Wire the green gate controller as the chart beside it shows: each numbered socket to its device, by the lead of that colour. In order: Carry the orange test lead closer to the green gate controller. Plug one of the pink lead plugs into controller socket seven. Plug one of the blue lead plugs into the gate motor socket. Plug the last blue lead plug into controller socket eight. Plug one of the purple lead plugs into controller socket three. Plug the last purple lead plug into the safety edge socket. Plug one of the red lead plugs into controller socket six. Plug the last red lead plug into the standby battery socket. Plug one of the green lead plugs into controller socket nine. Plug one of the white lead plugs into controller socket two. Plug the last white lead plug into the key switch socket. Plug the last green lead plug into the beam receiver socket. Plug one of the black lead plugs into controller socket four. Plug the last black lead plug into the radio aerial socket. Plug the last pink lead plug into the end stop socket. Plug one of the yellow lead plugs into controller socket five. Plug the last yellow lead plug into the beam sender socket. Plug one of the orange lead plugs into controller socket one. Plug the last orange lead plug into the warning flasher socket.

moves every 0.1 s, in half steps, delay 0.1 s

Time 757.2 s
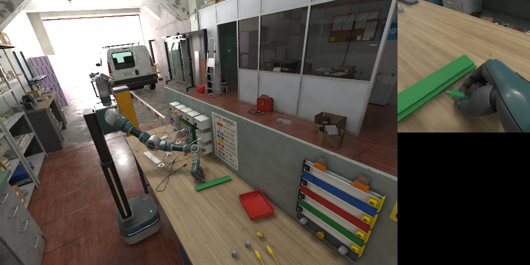C526 R487722519549581466439504421001t515536624i516560625m507544567r490540560l479540554e398669571

R479464520497494496500t501510497i502488497m500500497l500501498
R474452527497492492500t501508497i502491497m500500497
R473442531494488489500t501510497i501490496r499501499l500501499e449548497
R474438537492482487500t501513496i501487495m500501498l500501499
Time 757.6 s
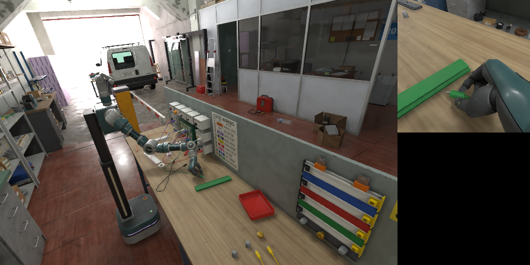C526 R483715523553578467443505418001t515536624i516560625m507544564r490541557l479541552e390677572

R476432545491478483500t502515495i502486495r500501499
R474424549490474479500t502517494i503484494r500501499
R473418554488470480500t502519493i503482493
R473416554489468482500t502521492i503480492r500501499
